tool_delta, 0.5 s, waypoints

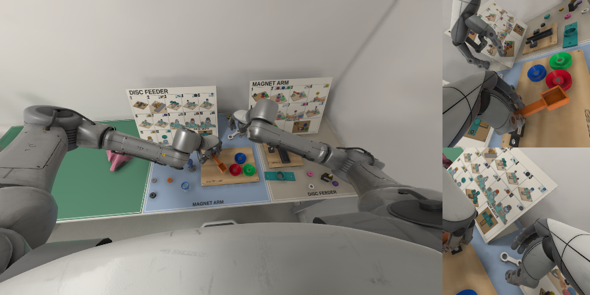R 76 560 456, -1 100 1, -53 -1 85, 42, tips 14 22 134, 25 79 135, 7 80 135, -11 44 71. L -36 626 363, -1 100 -1, -74 -1 -67, 9, tips 16 -34 134, 27 -58 135, 6 -61 135, -11 -46 60. Base. Head -5 57. Camera 694, 0 84 54, 100 0 0

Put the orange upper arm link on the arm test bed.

R483543508501499518499t500500500i500501500m501500500r500500500 L499499493500500500501t500501500i500499500m500499500r500501501 B500500500
